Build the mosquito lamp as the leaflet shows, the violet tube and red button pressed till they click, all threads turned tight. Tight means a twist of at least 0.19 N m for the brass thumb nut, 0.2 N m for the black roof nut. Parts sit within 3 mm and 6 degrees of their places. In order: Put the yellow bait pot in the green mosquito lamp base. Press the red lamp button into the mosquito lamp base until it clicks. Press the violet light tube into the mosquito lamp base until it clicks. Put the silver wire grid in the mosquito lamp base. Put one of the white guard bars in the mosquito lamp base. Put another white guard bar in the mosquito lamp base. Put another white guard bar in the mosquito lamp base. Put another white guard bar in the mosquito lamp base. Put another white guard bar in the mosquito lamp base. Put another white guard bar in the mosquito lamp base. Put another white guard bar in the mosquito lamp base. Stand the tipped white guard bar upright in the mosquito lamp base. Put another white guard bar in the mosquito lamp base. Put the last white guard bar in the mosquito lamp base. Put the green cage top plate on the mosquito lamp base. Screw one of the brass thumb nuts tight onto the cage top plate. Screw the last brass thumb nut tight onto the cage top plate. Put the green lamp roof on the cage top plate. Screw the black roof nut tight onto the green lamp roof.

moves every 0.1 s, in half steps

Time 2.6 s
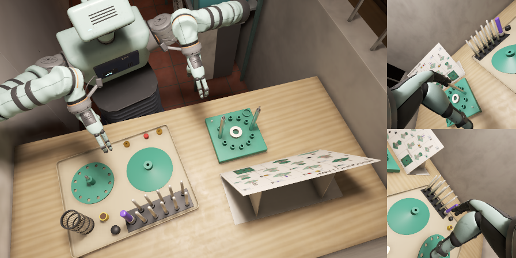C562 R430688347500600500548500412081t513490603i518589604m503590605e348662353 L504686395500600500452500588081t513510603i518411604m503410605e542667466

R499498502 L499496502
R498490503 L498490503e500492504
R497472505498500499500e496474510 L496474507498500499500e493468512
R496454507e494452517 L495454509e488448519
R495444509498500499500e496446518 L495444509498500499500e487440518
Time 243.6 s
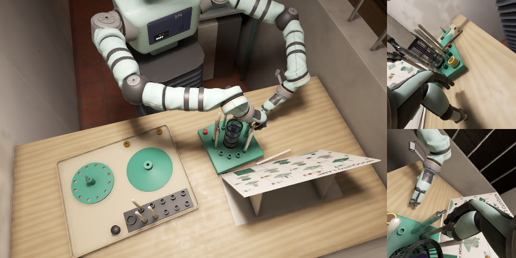C562 R554705364500600500600500497005t513529604i520546605m506548605e458664376 L575737397500600500577500564056t512494605i520427606m505424605e597691482

R497496503t500497500i500503500m500503500 Lt500487500i500511500m500512500
R496490501500498500500t500493500i500509500m500508500 Lt500488500i500512500m500512500
R496484501500496500500 L501494498500496500500t500490500i500511500m500512500
R497466501500500500500i500507501 L511488487500480500500t500497500i500506500m500510500
R497446503500508500500 L524484475502464501500t500497500i500504500m500505500
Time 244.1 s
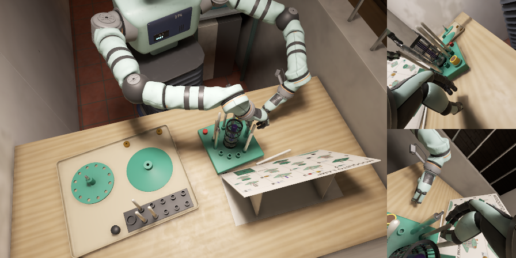C562 R554701364500600500600500498021t513522604i520555605m506556605e459663376 L577736396500600500573500569023t512479605i520443606m505442605e597690482

R492426505500514500500 L530480470502456501500t501495499i499504499m500502499
R485416512500518500500 L531478469499454502500t502482495i499510497m500507497
R465430526500518500500 L531480469499454502500t500497499i500502499m500502499
R443450541500518500500e443450488 L531480467502454501500t501490497i499504499m500506499
R434464546500518500500 L526480463500456500500t499508502i500495502m500498502
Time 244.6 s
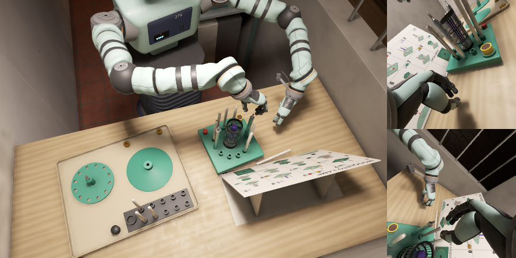C562 R547684370500600500598500482022t513522604i520557606m506557605e451649375 L586731386497600502537500593008t513469602i519450604m505448604e597686480

R437472545500516500500 L521484461500456500500
R450480537500512500500 L516492457499454502500i501496501
R463484527502508501500 L511498453499454502500
R479490516 L501502451499454502500
L494504451499454502500
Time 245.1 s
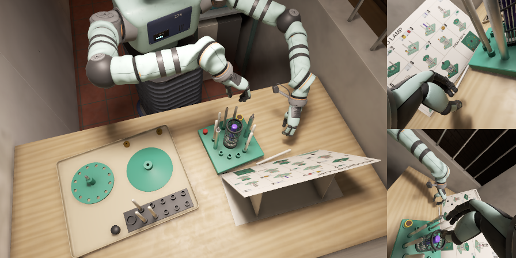C562 R536679378500600500596500472022t513522604i520557606m506557605e440641374 L590730374494600500495500600017t513476604i520446605m505446605e594684471

L494508453498454499500
L491510454498456499500
L487514455500468500500
L483520458500480500500
L484518467
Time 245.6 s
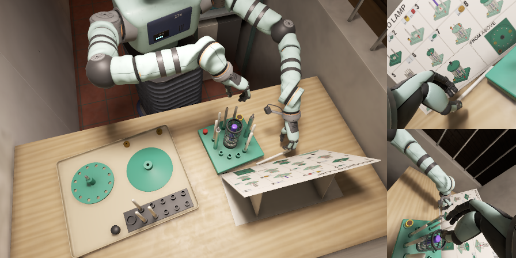C562 R536679378500600500596500472022t513522604i520557606m506557605e440641374 L588735361493600498462499592018t512476604i520446605m505446605e587685458

R497498501 L489514479
L493506491
hold
hold
L497498503500498500500
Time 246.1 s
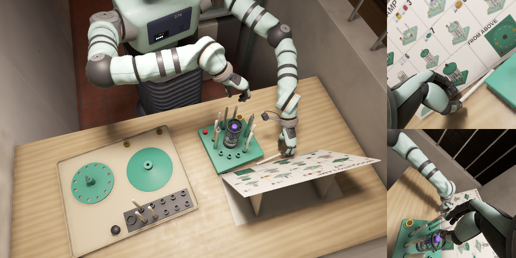C562 R536679378500600500596500472022t513522604i520557606m506557605e440641374 L587737357494600497461500592018t513476604i520446605m505446605e584687455

hold
hold
R499498502 L499496502
hold
hold
hold
